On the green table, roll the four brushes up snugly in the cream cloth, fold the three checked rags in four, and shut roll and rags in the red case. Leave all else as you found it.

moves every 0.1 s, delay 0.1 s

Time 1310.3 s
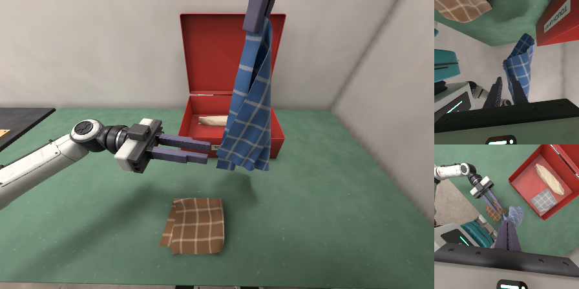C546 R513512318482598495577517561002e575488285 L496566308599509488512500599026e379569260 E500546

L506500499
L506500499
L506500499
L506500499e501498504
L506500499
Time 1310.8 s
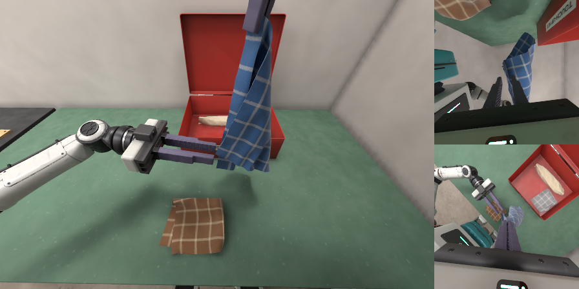C546 R513512318482598495577517561002e575488285 L499566307599509489511500599026e380570262 E500546

L504499498
L502500497
L500500497
L500500497
L501500497
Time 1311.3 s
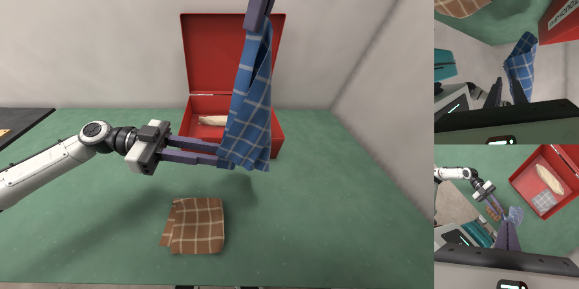C546 R513511318482598495577517561002e574488285 L501566306599509489511500599026e380569262 E500546

L501500496500500500497
L502500496
L503500496
L504500495
L503500495
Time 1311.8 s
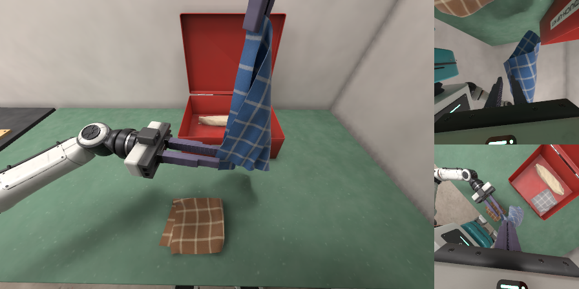C546 R513511318482598495577517561002e575488285 L502566304599509489511500599023e380569262 E500546

L503499496
L503499496
hold
hold
hold
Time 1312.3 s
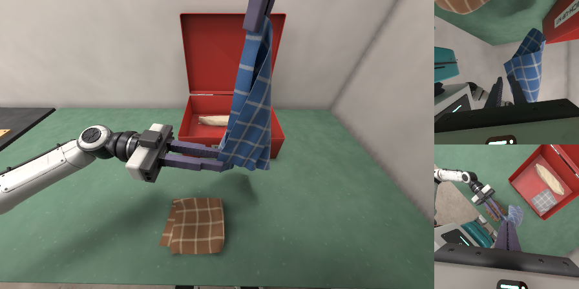C546 R513511318482598495577517561002e574488285 L504565302599509489511500599023e380570262 E500546

hold
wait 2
L501500500500500500495
L502500500500500499491
L503499500
L503499500
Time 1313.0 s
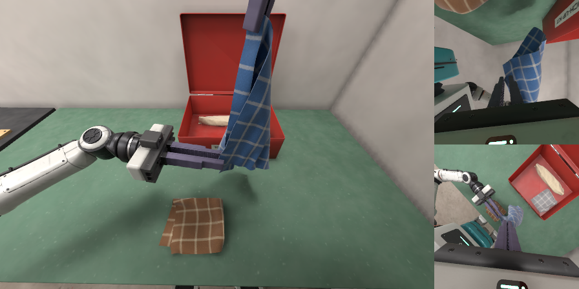C546 R513511318482598495577517561002e575488285 L504565302599508489511500599014e380570262 E500546

hold
hold
L500500500500500500486
hold
hold
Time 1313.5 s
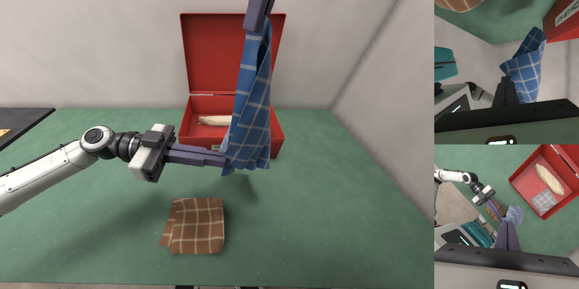C546 R513511318482598495577517561002e575488285 L505565302599508489511500599002e381570262 E500546

hold
hold
hold
hold
hold
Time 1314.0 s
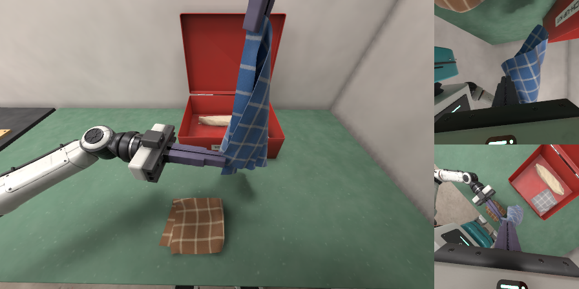C546 R513511318482598495577517561002e575488285 L505565302599508489511500599002e381570262 E500546

hold
hold
hold
hold
hold
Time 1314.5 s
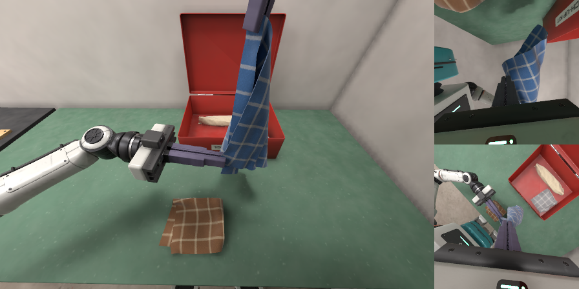C546 R513511318482598495577517561002e575488285 L505565302599508489511500599002e381570262 E500546

hold
hold
hold
hold
hold
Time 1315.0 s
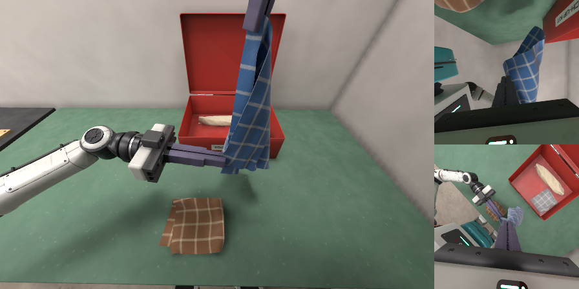C546 R513511318482598495577517561002e575488285 L505565302599508489511500599002e381570262 E500546

hold
hold
R500500500500505500500e503497497 L494497499500500501500
R499500500499511500500e504496496 L488495499500499502500
R498500499499514500500 L486493499501499503500
R498500500499514500500 L486493499500499503500
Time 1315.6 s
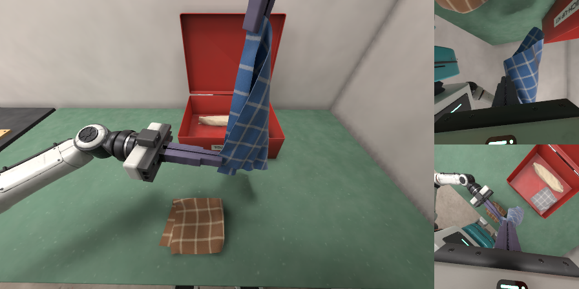C546 R513512318482598496582517554002e575487284 L502564302599510489511500599002e379568261 E500546

R499500500499514500500 L486493499500500502500
R499500500499514500500 L487493499500500502500
R499500500499513500500 L487494499500499502500
R499500500499513500500 L486493498500499502500
R499500500499514501500e502496495 L486493498500499502500
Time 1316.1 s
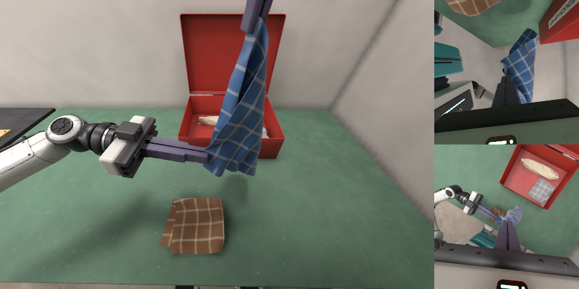C546 R512512318481598499593518531002e576487283 L495561301599515491509500600002e374563257 E500546

R499500500499514501500 L486493499501499503500e492486492
R498500499498514501500 L483492501501499504500e492484492
R495500498498515501500 L480491502500500506500e493483494
R495501498498515501500 L478491504500500507500
R495501499498515501500 L478490504501499507500
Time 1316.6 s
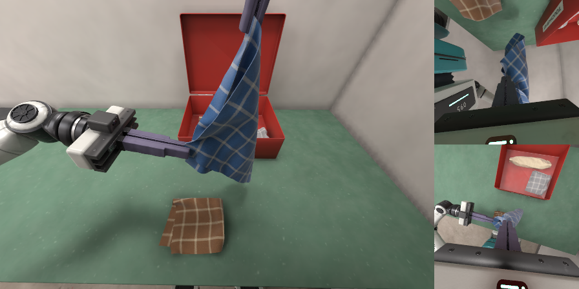C546 R511512318480598502598520504002e578485280 L486556301597522493508500600002e370555252 E500546

R495501499497515502500 L478490503501499507500
R495501498497515502500 L477491503500499507500
R495501498498515502500 L477491503500499506500
R495500498498515502500e502495494 L478491502500500506500
R496500498498515502500 L478491503500500507500
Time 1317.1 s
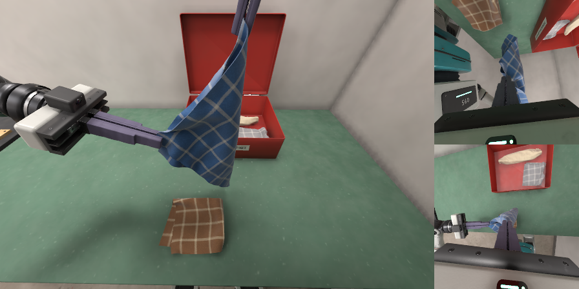C546 R508512317478597504594522475002e578484279 L473551303594534495506500600002e367548248 E500546

R496501499498515501500 L478490503501499507500
R495501499498515501500 L478491503501499507500
R494501498498515502500 L477491503500499507500
R491503497497514502500 L477492502500500508500
R488505496496513502500e497496497 L477494502500500509500
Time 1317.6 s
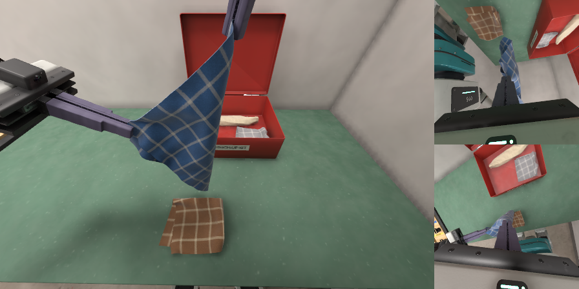C546 R506513316476597506582524448002e579482277 L461546304589546496504500600002e366544247 E500546

R486507495496513502500 L476495502500500509500
R485506495497513502500 L475495501501500509500
R486506495497513502500 L476494500501501509500
R486506495496513502500 L476494501500500509500
R486506495496513502500 L476495501500500510500
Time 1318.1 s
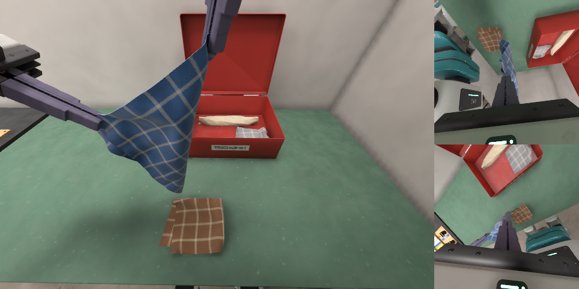C546 R498516313474596506566522428002e577480277 L448542305580560497505500600002e367541249 E500546

R486506495496513502500 L475495501500500510500
R486506495497514502500e493495496 L475494501500500509500
R486506496497514502500e493494495 L475494501500500509500e502491506
R487506496496513501500 L475494501500500510500
R488506496496513501500 L475494501501500510500
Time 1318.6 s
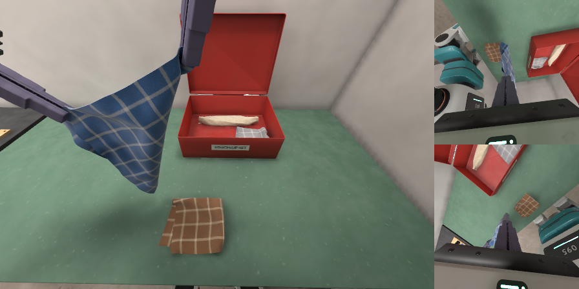C546 R489520311471595506544519412002e573479275 L434539306569573497504500600002e368538254 E500546

R488506496497513501500 L474495501501500510500
R488506496497513501500 L474495501500500510500e501483499
R488506496497510500500 L475497500500500509500e497477489
R489507497497508500500 L476499499500500508500e496478484
R489507497496507500500e490506507 L477501498500500507500e497479484
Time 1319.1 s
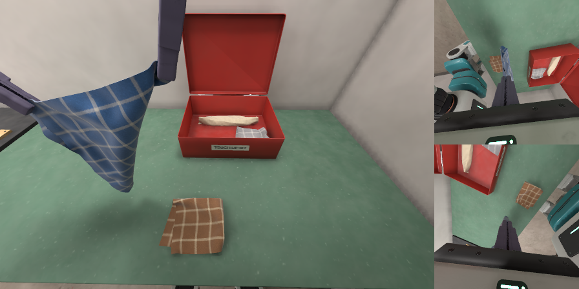C546 R481524308468595506523514404002e569478275 L422536306557582497505500600002e368531254 E500546

R489508497496506499500e489507508 L477501499500500507500e498481485
R490508498497506499500 L476501499501499507500e499481487
R490507498497506499500 L476501498501499508500e499482485
R490507497497506498500 L476501498500499508500e501481489
R490508498497506498500 L476501499500500508500e502482490
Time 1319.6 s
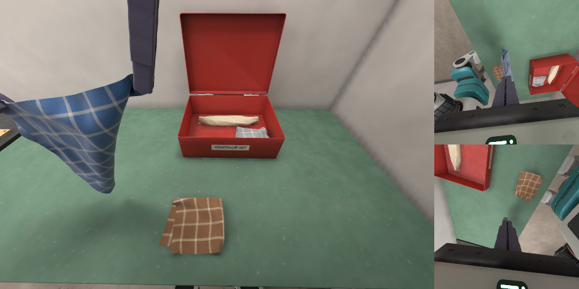C546 R472527306466594504511508401002e564479278 L412535305548588498505500600002e368520247 E500546

R491509498497506498500e489505504 L476501499500500508500e502484490
R490507497497506499500e490508508 L477500500501500507500e503484490
R490508497497506499500 L477501500500500508500e503485491
R490508498497506499500 L476502499500499508500e503487492
R491509498 L478504499500499506500e502491493
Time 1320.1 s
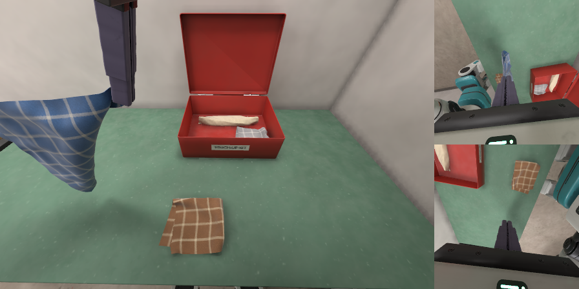C546 R464532304465594502499502400002e558482280 L401535304538592498505500600002e369512241 E500546

R493509497499501498500 L481506499500500505500e500498494
R494510497 L482507499e499500495
R495510497 L481508500500499504500e499501495
R495510497 L481508500501499505500e499501495
R495510497 L481508499e499501496
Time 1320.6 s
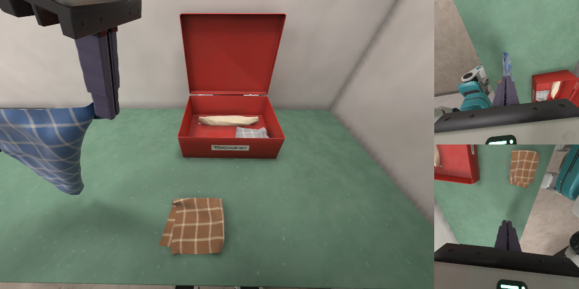C546 R456536302463593501496500400002e552483281 L392538303534594498505501600002e369510239 E500546

R495511497 L481508499500500505500e499501496
R495511497 L481508500e500499497
R496510498 L481508500500499505500e499501498
R497510497 L481507500e499501497
R501507498 L486505500
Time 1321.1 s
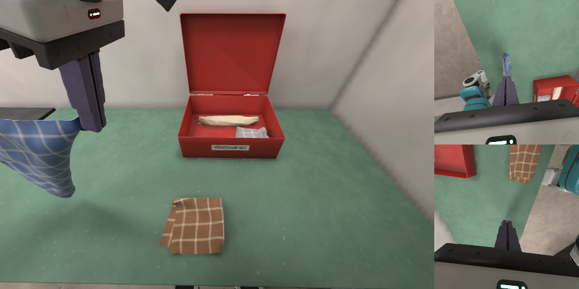C546 R449541300463593501496500400002e547484281 L385541302530595498505500600002e368511237 E500546

L491503501
R509502501500500496500
R509501501
hold
hold
hold
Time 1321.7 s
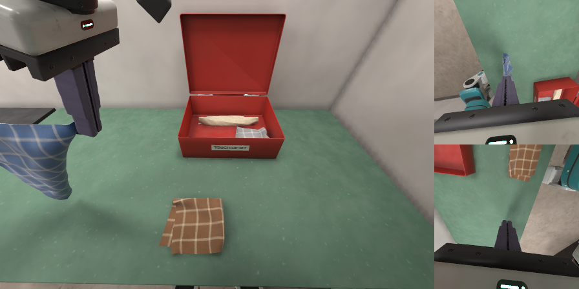C546 R447542299463593501496500400002e545485281 L383542302530595498505500600002e368512236 E500546

hold
hold
hold
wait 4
L494501502500499504509
hold
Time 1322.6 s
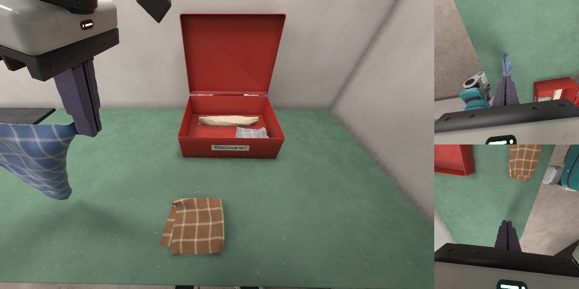C546 R447542299463593501496500400002e545485281 L383542302530595498505500600002e368512236 E500546

hold
hold
L498500501501501501500
hold
hold
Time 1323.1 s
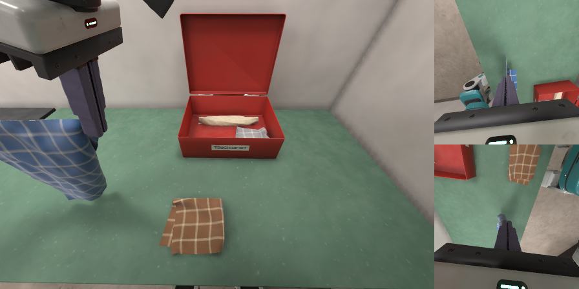C546 R449543300466594501496500400002e545484281 L381543302526596498505501600002e368511236 E500546

hold
hold
hold
hold
hold
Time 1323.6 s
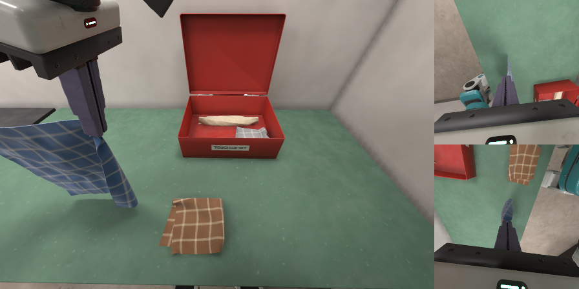C546 R449543299466594501496500400002e545484281 L382543302527596498505500600002e368511236 E500546

hold
hold
hold
hold
hold
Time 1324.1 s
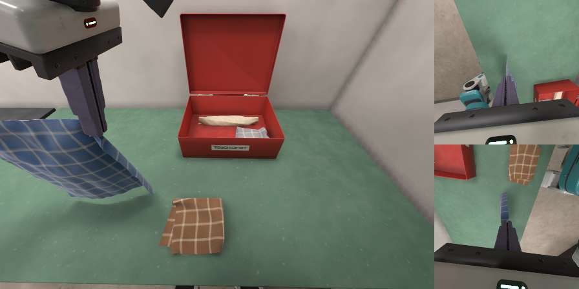C546 R449543299466594501496500400002e545484281 L382543302527596498505500600002e368511236 E500546

hold
hold
hold
hold
hold
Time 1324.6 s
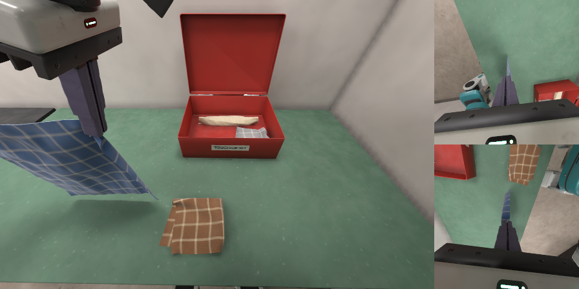C546 R449543299466594501496500400002e545484281 L382543302527596498505500600002e368511236 E500546

hold
hold
hold
hold
hold
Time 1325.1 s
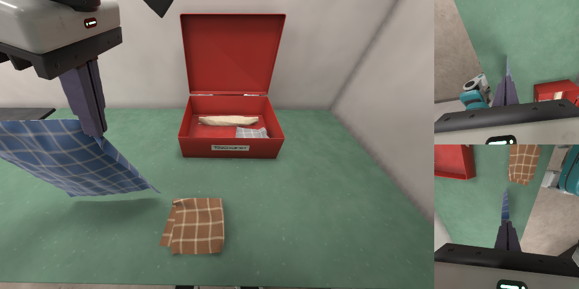C546 R449543299466594501496500400002e545484281 L382543302527596498505500600002e368511236 E500546

hold
hold
hold
hold
hold
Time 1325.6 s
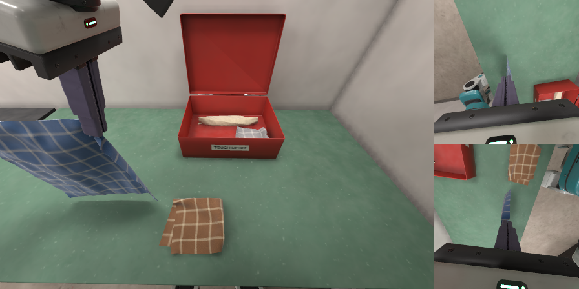C546 R449543299466594501496500400002e545484281 L382543302527596498505500600002e368511236 E500546

hold
hold
hold
hold
hold
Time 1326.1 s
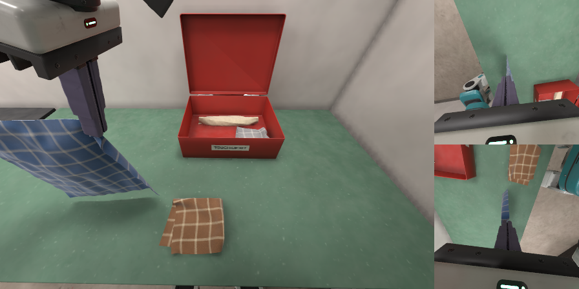C546 R449543299466594501496500400002e545484281 L382543302527596498505500600002e368511236 E500546

hold
hold
hold
hold
hold
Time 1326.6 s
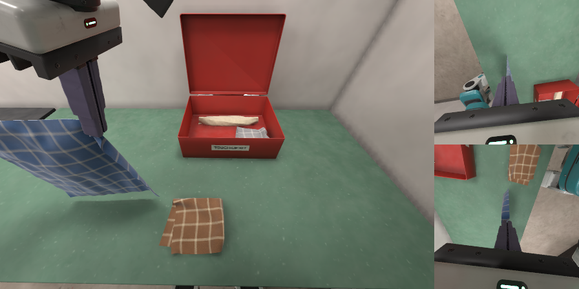C546 R449543299466594501496500400002e545484281 L382543302527596498505500600002e368511236 E500546

hold
hold
hold
hold
hold
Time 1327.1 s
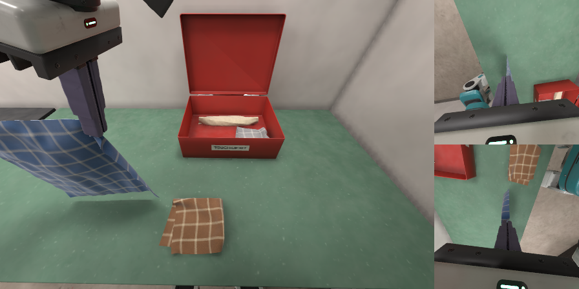C546 R449543299466594501496500400002e545484281 L382543302527596498505500600002e368511236 E500546

hold
hold
L500500500500500499490
hold
hold
hold
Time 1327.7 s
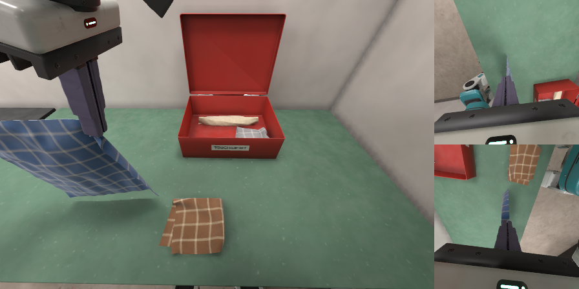C546 R449543299466594501496500400002e545484281 L382543302528596498505500600002e368511236 E500546

hold
hold
hold
E508500
E531500
E564500
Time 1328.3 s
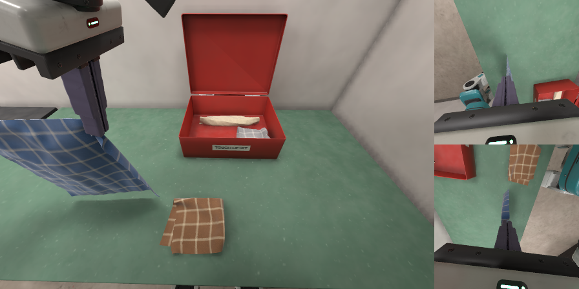C546 R451543300466594502494500400002e546484280 L383543304527596498507500600002e368511238 E501546

E596500
E616500
E619500
E604500
E574500
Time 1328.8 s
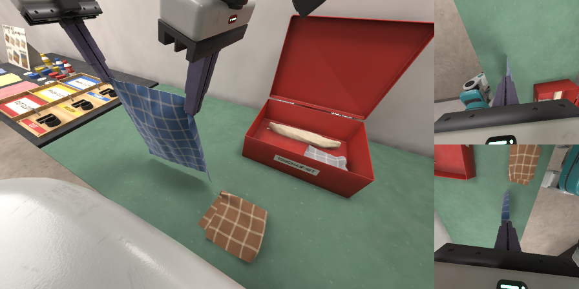C546 R493543316472594519444500417002e565484250 L437543354523596484557500582002e391511305 E532546

hold
hold
hold
hold
hold
hold
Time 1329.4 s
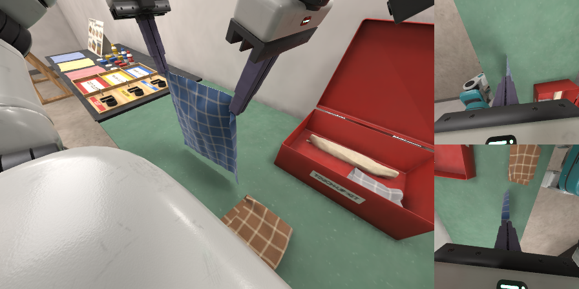C546 R510543316476594524429500429002e567484237 L462543364519596480572500570002e407511325 E543546

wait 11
R500500500500500500509
hold
hold
hold
hold
hold
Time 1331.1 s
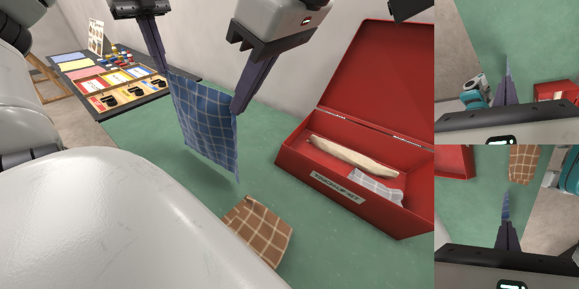C546 R510543316476594524429500429002e567484237 L462543364519596480572500570002e407511325 E543546

L499500501
L497500503
L497501504500499500500
L497501503
L497501503
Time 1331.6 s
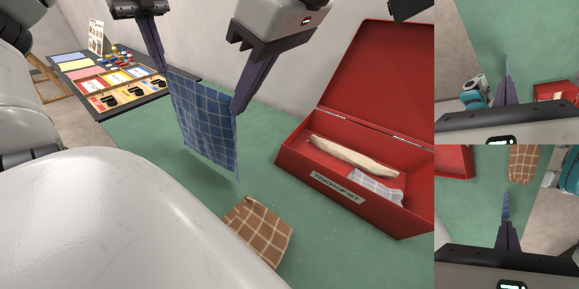C546 R510543316476594524429500429002e567485237 L461543365519596480571500570002e407511325 E543546

L497501503
L496501504
L496501504e500497498
L497500503
L497500503
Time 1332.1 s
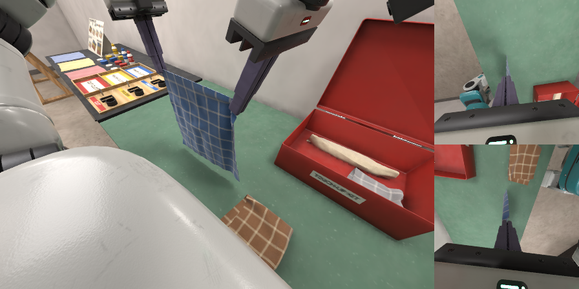C546 R510543316476594524429500429002e567484237 L460543367519596480571500570002e407511325 E543546

hold
hold
hold
hold
hold
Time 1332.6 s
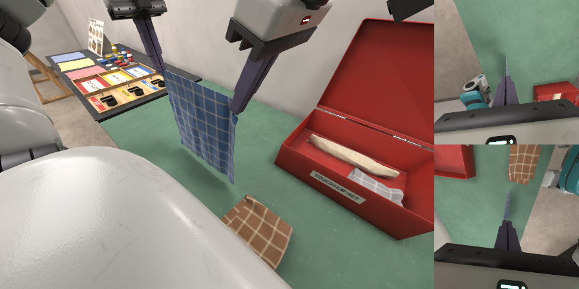C546 R510543316476594524429500429002e567485237 L459543367520596480571500570002e407511325 E543546

hold
hold
hold
hold
hold
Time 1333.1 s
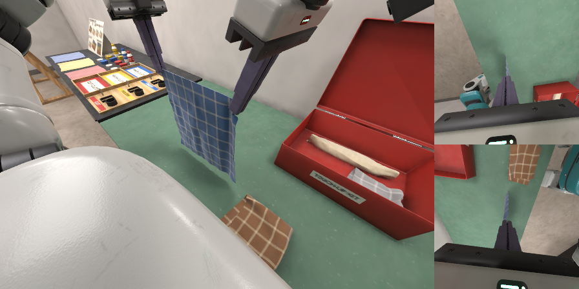C546 R510543316476594524429500429002e567485237 L459543367520596480571500570002e407511325 E543546

hold
hold
hold
hold
hold
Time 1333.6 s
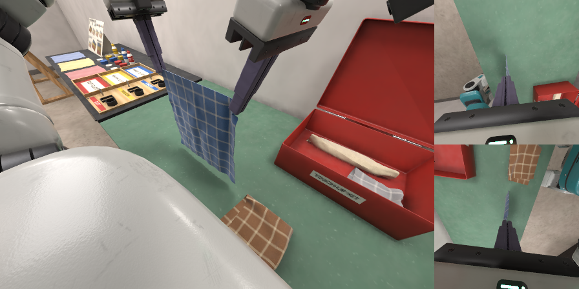C546 R510543316476594524429500429002e567485237 L459543367520596480571500570002e407511325 E543546

hold
hold
hold
R501500499500500500490
hold
hold
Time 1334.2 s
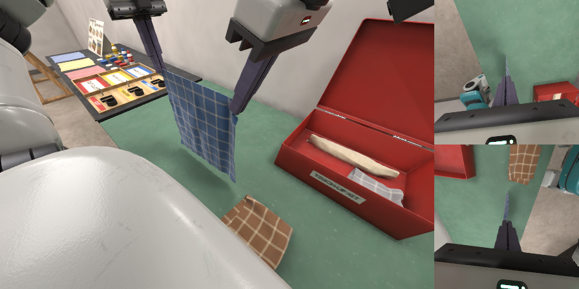C546 R510543316476594524429500429002e567484237 L459543367520596480571500570002e407511325 E543546

hold
hold
hold
hold
hold
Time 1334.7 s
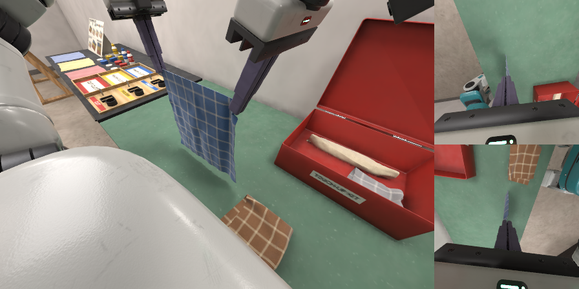C546 R510543316476594524429500429002e568485237 L459543367520596480571500570002e407511325 E543546

hold
hold
R501503499 L500501501501500500500
R501507499 L500502501
R501508500 L500502500
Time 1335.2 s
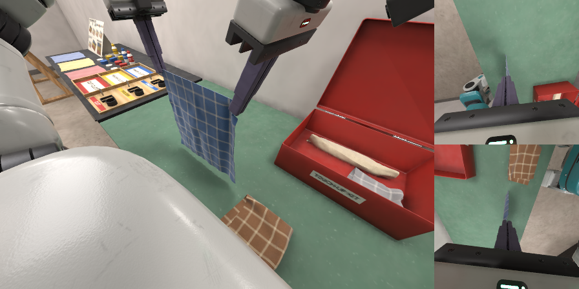C546 R510544316476594524429500429002e568485237 L459544367520596480571500570002e407511325 E543546

R501508500499500499500 L500502500501500501500
R501509499 L500502500
R501508500 L501503500
R505507503 L505504504
R508506507500501499500 L508505508501500499500e505502505
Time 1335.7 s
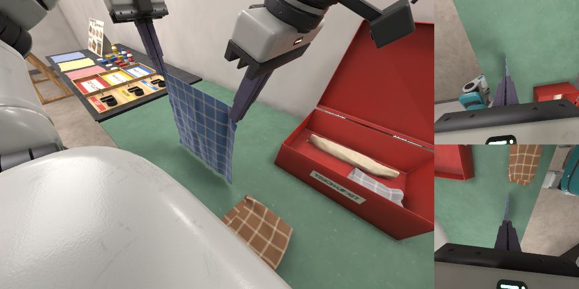C546 R510548316476594524429500429002e568486238 L460545367519596481571500570002e407512325 E543546

R510505509 L509504509e506502506
R509505509501500499500 L508505510e507500505
R510505509 L509505510e508498505
R511505509 L510505509501500500500e508499505
R510505509 L509504509e507499504
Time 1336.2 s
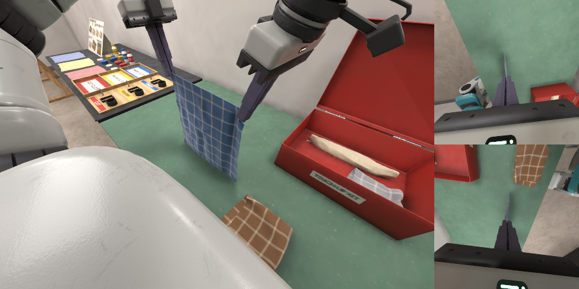C546 R515551321477594525429501430002e569489240 L465548372520596482571499570002e411512328 E543546

R509505508 L509504509501500499500e507500504
R509504509501500499500 L509505510e507501504
R509505509 L509505510
R510505509 L509505510501500500500
R510505509 L509505509
